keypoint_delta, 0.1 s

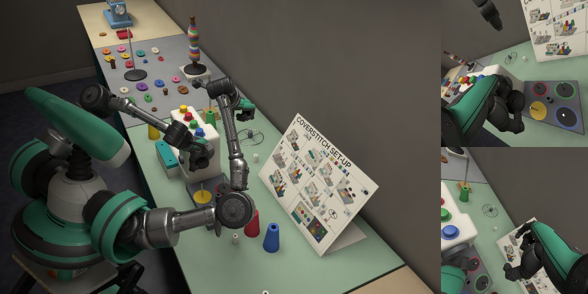R 49 683 949, 1 100 1, 59 -1 81, 43, tips 15 7 119, 15 86 119, 7 43 74, -10 40 66, -21 39 60. L -70 815 905, 0 100 0, -47 0 -88, 30, tips 16 -16 108, 16 -78 108, 6 -46 62, -10 -43 55, -22 -42 50. Base. Camera 1008, 0 63 77, 100 0 0

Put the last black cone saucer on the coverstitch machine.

R500500500498500497503500504t500500500i500500500m500501499r500500500l501500499 L497539504507500514492500487t500490498i502512497m500500500r500500500l500500500 B500500500
